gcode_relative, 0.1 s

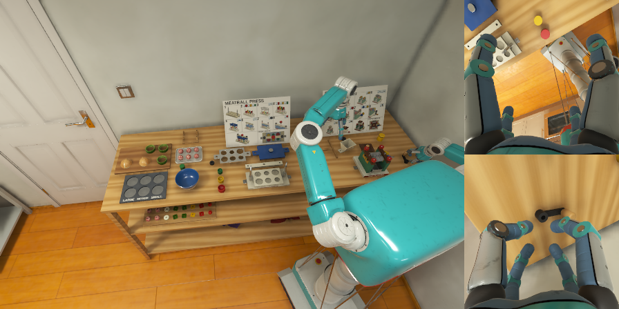R 328 -610 79, 36 -19 -91, 25 -92 29, 34, tips 0 -24 123, 24 0 123, 0 24 123, -24 0 123. L 468 -40 416, 0 0 -100, -1 -100 0, 126, tips 0 73 123, 73 0 123, 0 -73 123, -73 0 123. Base. Camera -153 651 1211, 62 -21 -76, -36 -93 -4

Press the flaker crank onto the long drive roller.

T1 G91 G1 X-0.1 Y0.2 Z-2.1 A0.0 B0.0 C0.0 S34.3
